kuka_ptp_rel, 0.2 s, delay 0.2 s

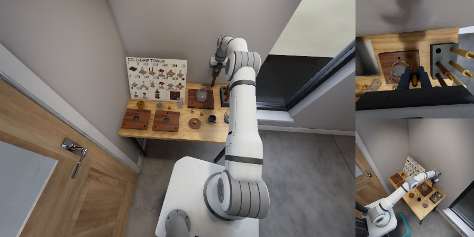R joints -10 66 48 0 66 -2, 784 123 192, 0 -1 -100, 20 -98 1, 21. Torso joints 548. Camera -11 169 844, 50 14 -86, 27 -96 0

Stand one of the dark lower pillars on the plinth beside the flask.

PTP_REL {A1 -2.04, A2 0.68, A3 0.82, A4 0.01, A5 -1.50, A6 2.04}
GRIP(16.3)
